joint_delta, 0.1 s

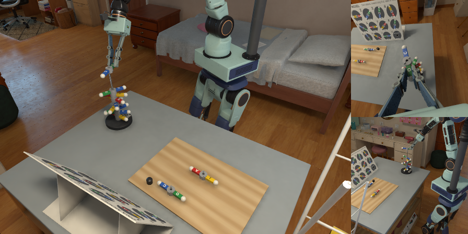R joints -3 19 -26 105 50 51 89, 577 -53 1145, 42 34 -84, 64 -77 0, 15. Torso joints 433. Base. Camera 892 942 1641, -42 -66 -63, -84 55 -2

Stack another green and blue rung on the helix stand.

R504506502499506497492485 B500500500
